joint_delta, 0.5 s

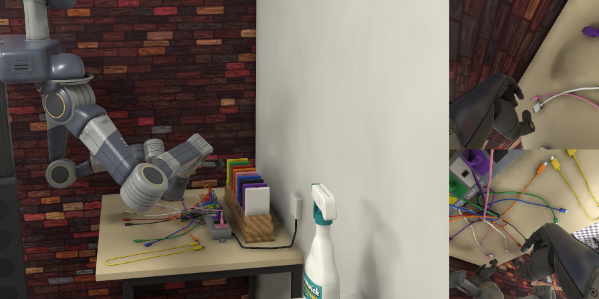R joints 48 51 -90 92 90 -82 130, 374 -17 133, -20 94 -26, -25 -31 -92, 10, tips 15 29 124, 15 64 125, 7 43 74, -10 40 66, -22 39 60. L joints -75 13 61 91 -57 -115 69, 324 225 42, -40 16 -90, -23 -97 -7, 13, tips 18 -27 106, 17 -67 108, 6 -43 75, -10 -40 66, -21 -39 59. Torso joints 644. Base. Camera -72 -1752 739, 34 91 -26, 94 -35 -1

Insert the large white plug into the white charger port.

R499500499499498501500499t499500500i500501501m500500500r500500500l500500500 L377506639495467500496499t500500501i500500500m500500500r500500500l500500500 B500500500
